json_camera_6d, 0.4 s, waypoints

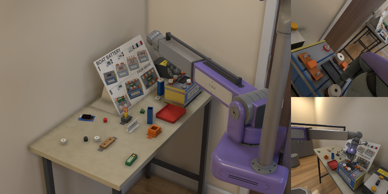R 157 -117 2401, 0 86 51, 97 13 -21, 5, tips 9 30 121, 15 68 123, 7 33 71, -8 28 66, -17 31 57. Base. Camera 1245, 0 -86 -50
{"arm": {"position": [0.157, -0.117, 2.401], "rotation": [0.250, -0.490, 0.835, 0.968, 0.130, -0.214], "gripper": 0.005, "thumb": [0.009, 0.030, 0.121], "index": [0.015, 0.068, 0.123], "middle": [0.007, 0.033, 0.071], "ring": [-0.008, 0.028, 0.066], "little": [-0.017, 0.031, 0.057]}, "base": [0.000, 0.000, 0.000]}

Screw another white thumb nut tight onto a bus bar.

{"arm": {"position": [0.157, -0.120, 2.399], "rotation": [-0.509, -0.435, 0.743, 0.861, -0.255, 0.440], "gripper": 0.012, "thumb": [0.015, 0.025, 0.122], "index": [0.015, 0.070, 0.123], "middle": [0.007, 0.035, 0.081], "ring": [-0.009, 0.031, 0.075], "little": [-0.017, 0.030, 0.065]}, "base": [0.000, 0.000, 0.001]}
